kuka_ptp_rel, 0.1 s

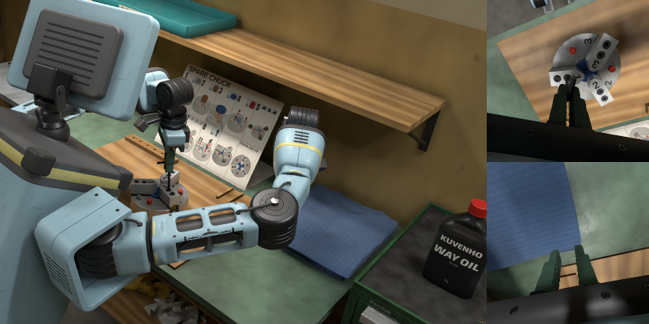R joints 131 42 -83 73 -87 106 -58, 601 -321 162, 0 -1 -100, -100 -1 0, 22. L joints 130 3 -73 90 101 -108 -120, 424 -50 184, -3 1 -100, 52 86 0, 6. Torso joints 355. Base. Camera -377 -901 893, 69 52 -50, 65 -75 11

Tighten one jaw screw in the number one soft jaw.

L: PTP_REL {A1 -0.70, A2 -0.30, A3 0.81, A4 0.01, A5 -0.95, A6 -1.05, A7 -12.32}
L: GRIP(0.0)
